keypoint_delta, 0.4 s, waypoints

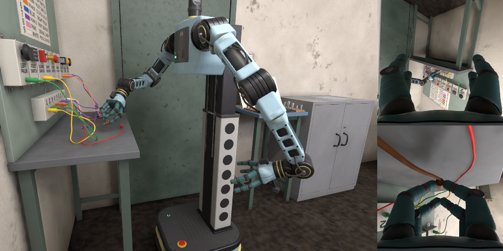R -370 213 972, -23 67 -71, 95 0 -31, 9, tips 18 -13 130, 19 12 129, -19 6 127, -19 -5 127. L 201 377 753, -84 39 38, -37 12 -92, 112, tips 19 66 131, 19 -66 131, -19 -66 131, -19 66 131. Base. Camera 1101, 1 24 97, 100 -2 0

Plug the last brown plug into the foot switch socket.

R507466479506499497489499502t500509496i500485494m500492496r500508496 L500500500t500500500r500500500 B500500500
